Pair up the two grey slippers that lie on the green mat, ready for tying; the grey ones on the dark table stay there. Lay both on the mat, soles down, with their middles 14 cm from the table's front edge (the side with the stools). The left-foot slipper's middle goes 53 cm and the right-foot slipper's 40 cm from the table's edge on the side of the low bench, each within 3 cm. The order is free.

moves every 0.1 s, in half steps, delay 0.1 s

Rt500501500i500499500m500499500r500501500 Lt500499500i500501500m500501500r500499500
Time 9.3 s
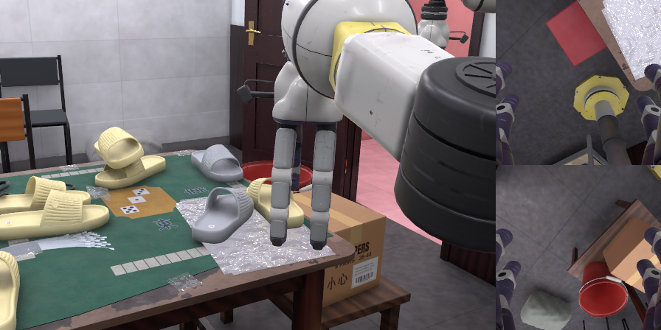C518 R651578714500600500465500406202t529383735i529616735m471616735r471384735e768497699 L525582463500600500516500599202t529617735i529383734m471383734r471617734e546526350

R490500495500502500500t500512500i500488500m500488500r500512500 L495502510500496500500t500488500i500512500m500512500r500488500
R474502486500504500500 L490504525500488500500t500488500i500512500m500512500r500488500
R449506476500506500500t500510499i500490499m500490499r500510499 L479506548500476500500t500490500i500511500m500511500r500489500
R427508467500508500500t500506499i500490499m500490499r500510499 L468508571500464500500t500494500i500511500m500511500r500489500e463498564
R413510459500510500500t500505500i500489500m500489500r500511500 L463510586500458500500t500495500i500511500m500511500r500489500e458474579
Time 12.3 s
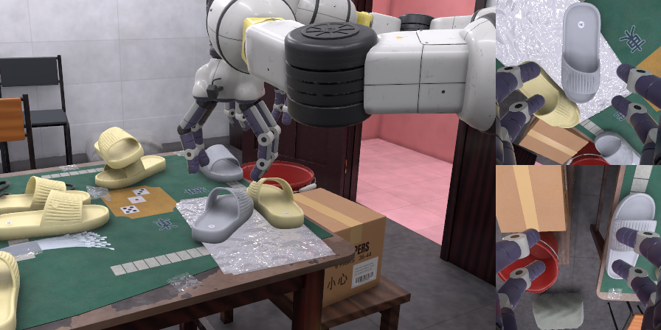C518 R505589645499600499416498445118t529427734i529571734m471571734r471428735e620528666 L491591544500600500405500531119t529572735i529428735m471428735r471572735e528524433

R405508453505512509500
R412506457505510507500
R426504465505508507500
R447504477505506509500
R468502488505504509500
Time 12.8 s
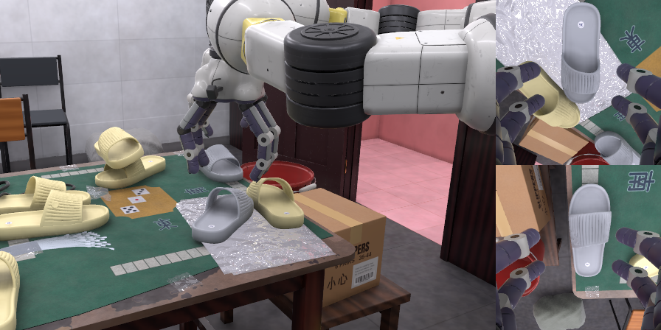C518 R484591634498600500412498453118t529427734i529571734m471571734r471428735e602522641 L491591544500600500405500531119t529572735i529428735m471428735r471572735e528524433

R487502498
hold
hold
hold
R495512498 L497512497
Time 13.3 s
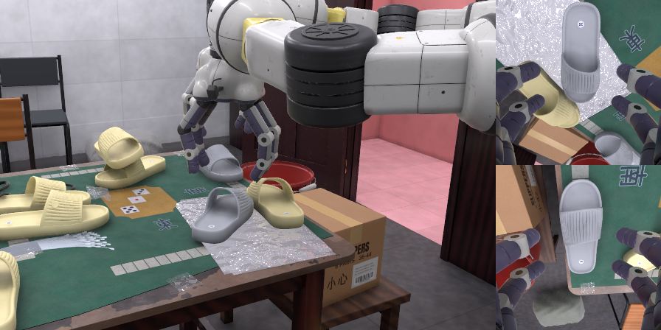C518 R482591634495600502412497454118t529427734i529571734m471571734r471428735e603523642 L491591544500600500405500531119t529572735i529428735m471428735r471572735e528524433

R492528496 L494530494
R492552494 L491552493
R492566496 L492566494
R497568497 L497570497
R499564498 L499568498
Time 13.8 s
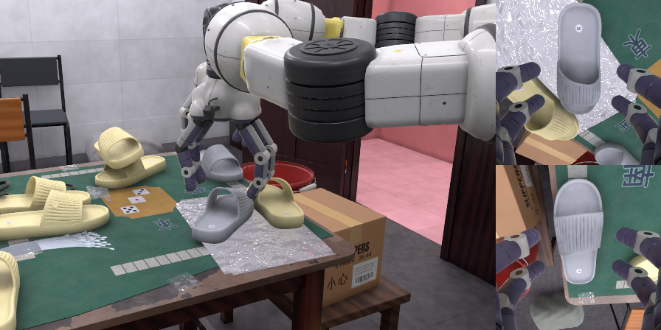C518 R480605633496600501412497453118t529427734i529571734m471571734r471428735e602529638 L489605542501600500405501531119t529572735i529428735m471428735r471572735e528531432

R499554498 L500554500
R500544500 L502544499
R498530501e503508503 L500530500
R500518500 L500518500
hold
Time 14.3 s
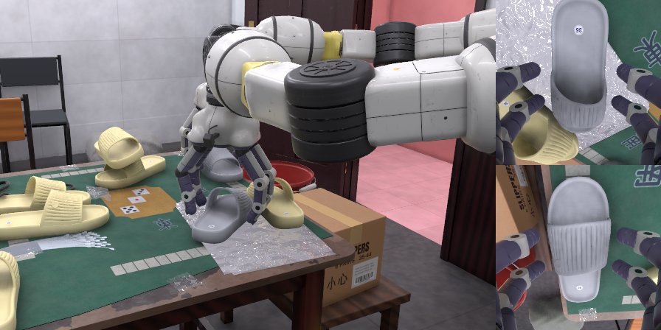C518 R480616633495600502412497453118t529427734i529571734m471571734r471428735e602534638 L489616542500600500405500531119t529572735i529428735m471428735r471572735e529536432

hold
L500500500
hold
Rt500506500i500493500m500493500r500506499 Lt500495500i500506500m500506500r500494500
R500502500t500512500i500487500m500487500r500512499 L500502500t500488500i500512500m500512500r500488500
R500504500t500512500i500488500m500488500r500512500 L500504500i500512500m500512500r500488500
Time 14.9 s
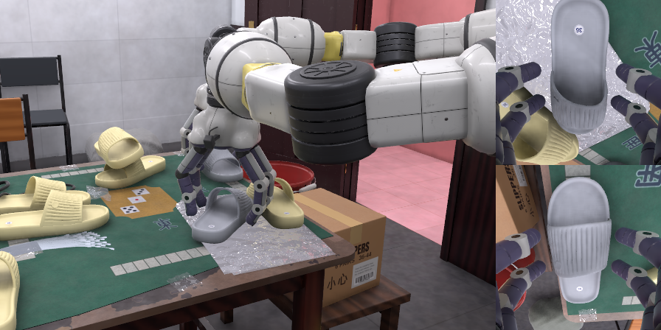C518 R480616633495600502412496453111t529431734i529568734m471568734r471431734e602534638 L489616542500600500405500531113t529569735i529431735m471431735r471569735e529536431

Rt500512500i500488500m500488500r500512500 Lt500489500i500512500m500512500r500488500
Rt500512500i500488500m500488500r500512500 Lt500488500i500512500m500512500r500488500
R500500500t500499500i500502500m500488500r500512500 Lt500488500i500512500m500500499r500500499
Rt500498500m500489500r500512500 Lt500499500i500506500m500499500
Rt500504499i500494499m500497499r500503499 Lt500495498i500508498m500510498r500491498
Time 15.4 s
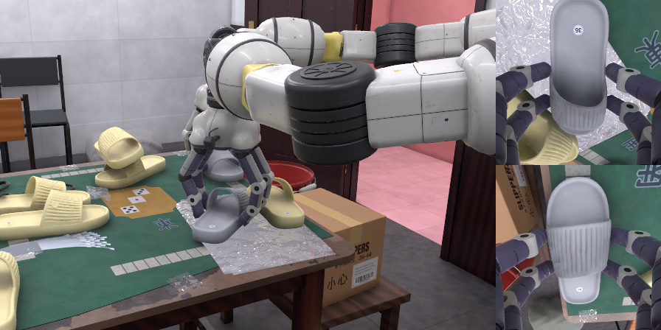C518 R480616633495600502412496453093t529441735i529560734m471551735r471447735e602534638 L489617542500600500405500531083t529555735i529446735m471441735r471559734e529536431

Rt500511499i500485499m500489498r500511498 Lt500490497i500515497m500519497r500482498
Rt500516498i500478497m500481496r500519496 Lt500484496i500521495m500523496r500476496
Rt500516497i500478496m500480495r500521495
R500500500i500478496m500482496 L500498500
R500494500i500477496m500484497r500520496 L500490500
R500482500m500486498 L500480500500498500500
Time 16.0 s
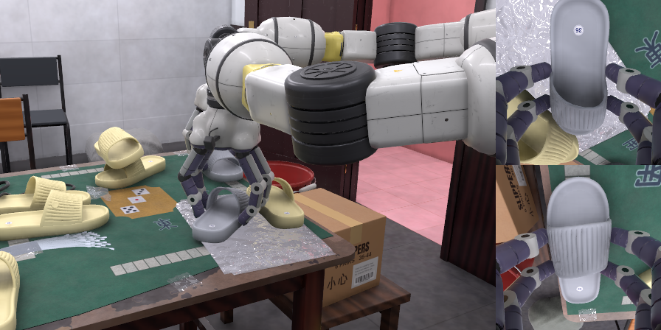C518 R480616633495600502412496453088t529445734i529558735m471547733r471449734e603534638 L489616542500600500405500531081t529553734i529447734m471444734r471557734e529536431

R501464491499502498500i500477496 L496464495500496500500
R501452478499508498500 L491454486500494500500
R499454456500516500500 L480454469500486500500
R497464437500520500500 L474464456499478498500
R498480441499518498500 L475480460499480498500
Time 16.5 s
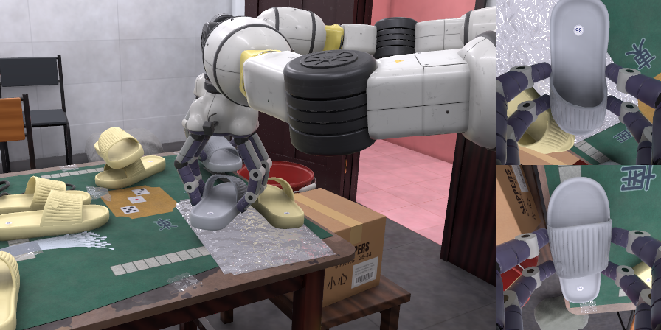C518 R480607628495600502409496459088t529445734i529558735m471547733r471450734e602531638 L487607539499600500403499525081t529553734i529447734m471444734r471557734e528532428

R498490458499514498500 L481492471499486498500
R500498483499508498500 L491496486
R501500496
hold
hold
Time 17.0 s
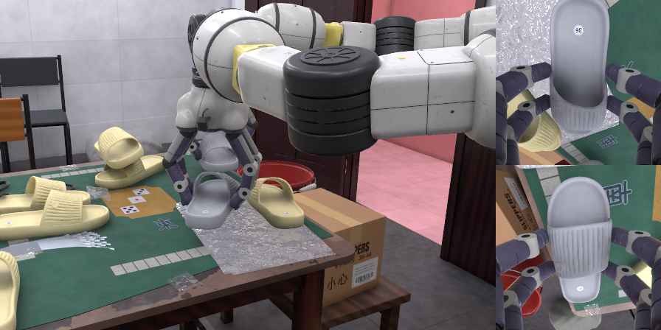C518 R480604619496600502405497470088t529445734i529558735m471547733r471450734e600530634 L483604533501600500401501514081t529553734i529447734m471444734r471557734e528530424

R500498500
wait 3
L500500500
hold
R500498500
hold
R500498487500504500500 L495498493500496500500
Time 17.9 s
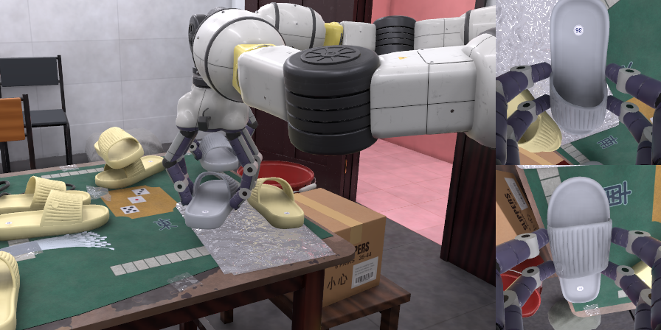C518 R480604619496600502405496470088t529445734i529558735m471547733r471450734e600530634 L483604532500600500401500514081t529553734i529447734m471444734r471557734e528530424

R499496468500512500500 L489496481500488500500
R498494441502520499500 L476494462500480500500
R498492418502528499500e483496459 L465494444500474500500
R496494400500534500500e482496451 L459496434502468499500
R496496395500536500500e479496442 L455500429502466499500
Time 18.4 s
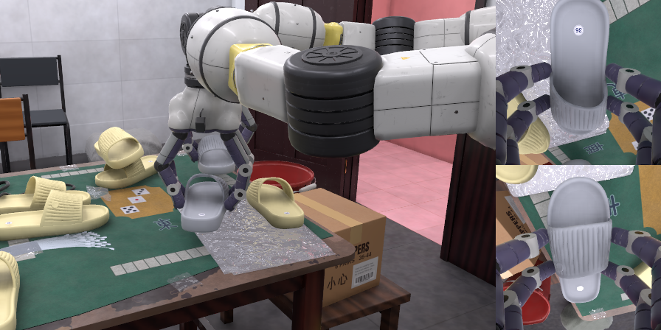C518 R479602605496600503401496488088t529445734i529558735m471547733r471450734e597530626 L477603523500600500400500496081t529553734i529447734m471444734r471557734e528530416

R497500397500536500500e480498437 L456504431500466500500
R496502401500534500500 L459506432498468501500
R497508401499534498500 L459510434499468503500
R498514405500530500500 L461516440501470502500
R498522411500526500500 L465524444500472500500
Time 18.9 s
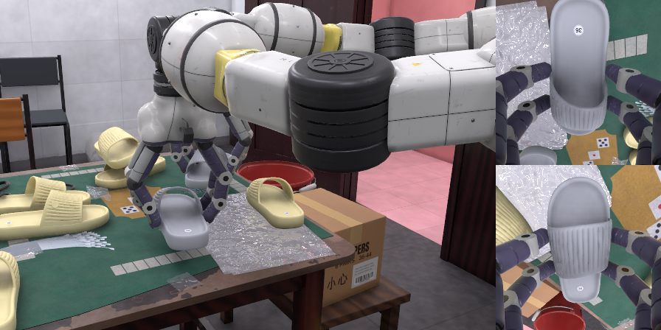C518 R478603577498600504403497523088t529445734i529558735m471547733r471450734e592530607 L465605505500600500406500465081t529553734i529447734m471444734r471557734e528531405

R498530430500522500500 L474530456498478501500
R498534454500516500500 L481536471499486503500
R499538475501508502500 L491538486499494503500
R499534490i500476495m500486498 L499534496
R499526496 L500524500
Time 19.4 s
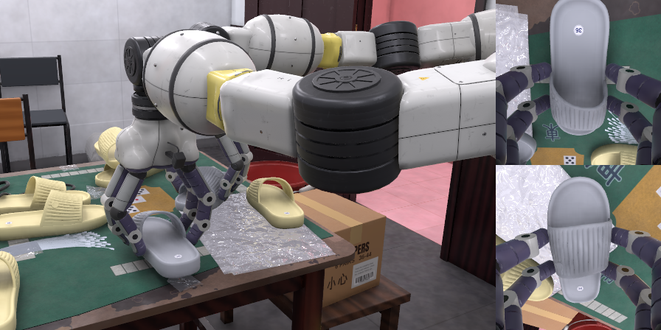C518 R477613563499600505408497539088t529445734i529558735m471547733r471450734e590534595 L459614496501600500413501451081t529553734i529447734m471444734r471557734e529535401

R500516500 L500512500
L500504500
R500502500498500501500
hold
L500500500
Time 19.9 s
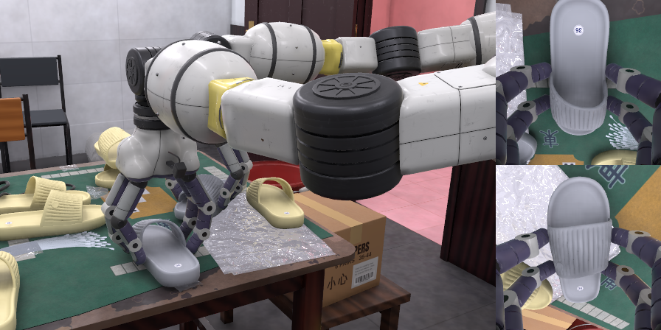C518 R477615563498600505408496538088t529445734i529558735m471547734r471450734e591535596 L459617496500600500413500451081t529553734i529447734m471444734r471557734e530536401

Rt500512499i500479496m500488499r500516497 L500500500500498500500t500488498i500518496m500519497r500481498
Rt500505500i500491499m500495500r500507499 Lt500495499i500508499m500508499r500492499
R500500500t500499500i500501500m500501500r500499500 L500498500t500501500i500499500m500499500r500501500
R500490500t500497500i500503500m500503500r500497500 L500488500t500503500i500497500m500497500r500503500
R501476502t500495500i500504500m500505500r500495500 L500476500t500504500i500496500m500496500r500504500
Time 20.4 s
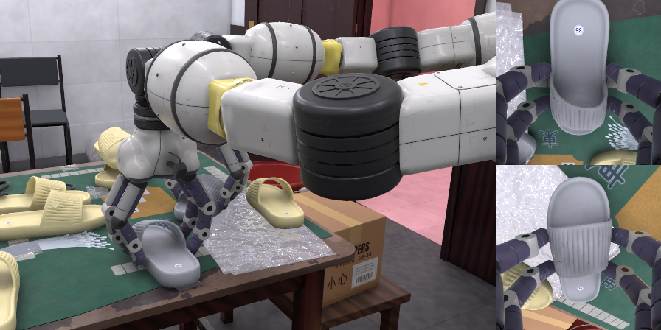C518 R477615563498600505408496538090t529445734i529560735m471547734r471449735e591535596 L459617496500600500413500451083t529554734i529446735m471443734r471558734e530536401

R501450504t500486500i500513500m500520501r500483500e495470510 L500454500t500514500i500485500m500486500r500514500
R506428506t500486500i500513500m500522501r500481500 L501432504500502500500t500516500i500484500r500514500
R521418522i500507499m500517500 L506422521500510500500r500509500
R537420544 L512422547499518498500
R553436564m500503500 L519440572497526499500
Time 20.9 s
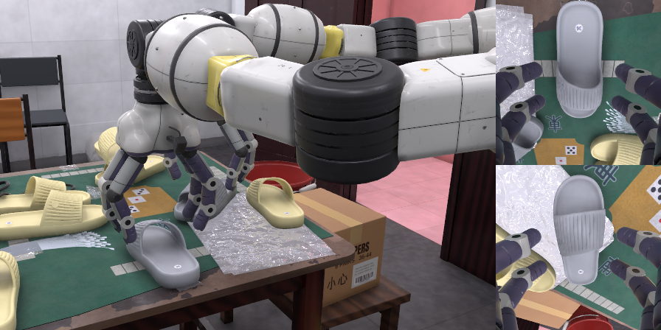C518 R480598566497600505408495538119t529428734i529573735m471570734r471429735e592529609 L460601499499600501411500455117t529571734i529429735m471428734r471572734e528528404

R560452574e524504604 L522460586497532499500
R566466578e531506604 L524478589497536499500
R569474579e536498602 L522488590497534499500
R570478581497502492500e542476604 L525494593500534500500
R570478583e546458605 L525494593501534502500
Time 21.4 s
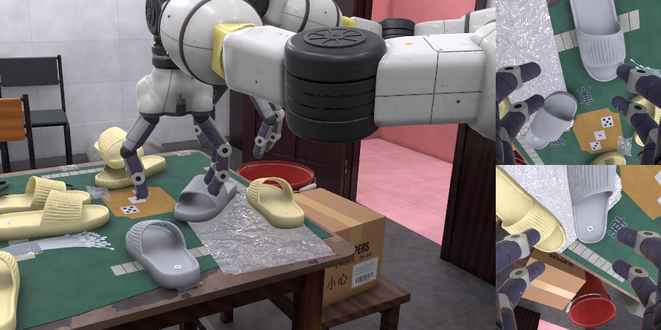C518 R498587585495600506408493538119t529428734i529572734m471572735r471428734e603530641 L466592522501600500401501485118t529572734i529428735m471428734r471572734e527523424

R573480584e552446604 L525498593501536502500
R573482584e555460595 L525502593501536502500
R567482580e554482580 L525502593501534502500
R560486568e546484564 L524500589501534502500
R544490552e539470550 L521500582501530502500
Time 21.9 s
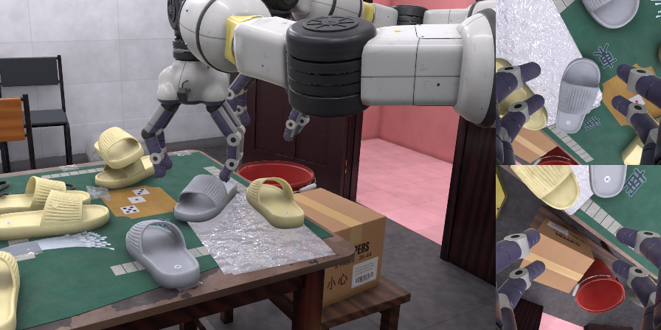C518 R517582606495600505408494539119t529428734i529572734m471572735r471428734e619522666 L474592547501600500402501519118t529572734i529428735m471428734r471572734e530521447

R527492535e526472531 L517500570501526502500
R515494518 L513500553501520504500
L509502537501512504500
L504502518503506503500
L502500506503502501500
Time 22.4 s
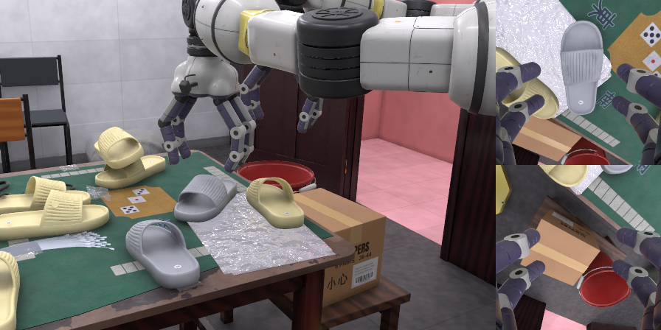C518 R523580613497600504408496539119t529428734i529572734m471572735r471428734e623518671 L477592562501600499408501538118t529572734i529428735m471428734r471572734e534519460

hold
hold
hold
hold
L498512501500498500500
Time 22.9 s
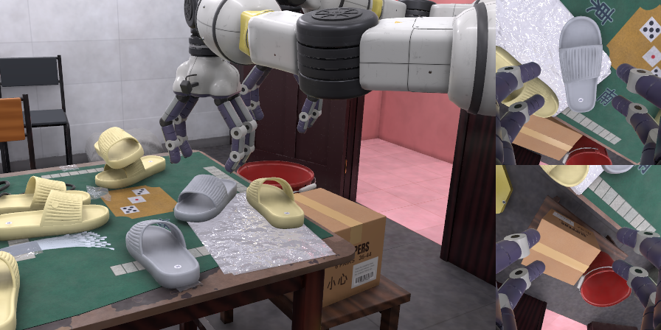C518 R523580613498600504408497539119t529428734i529572734m471572735r471428734e623518670 L478592563500600500408500539118t529572734i529428735m471428734r471572734e534520459

L497528503500496500500
L496550506500496500500
L496564506500496500500
L499566503
L500564500
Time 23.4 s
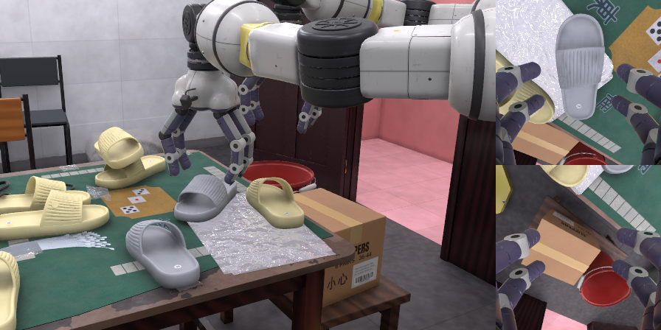C518 R523580613498600504408497539119t529428734i529572734m471572735r471428734e623518670 L477604564501600500407501536118t529572734i529428735m471428734r471572734e535526462

L500552500
L500544500
L500530500
L500518500
hold
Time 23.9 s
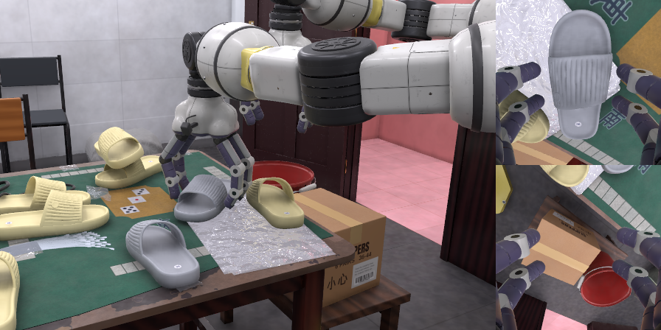C518 R523580613498600504408497539119t529428734i529572734m471572735r471428734e623518670 L477616564501600500407501536118t529572734i529428735m471428734r471572734e536531462

L500502500
hold
hold
L500502500t500493500i500506500m500506500r500494500
Lt500487500i500512500m500512500r500488500
L500502500t500488500i500512500m500512500r500488500
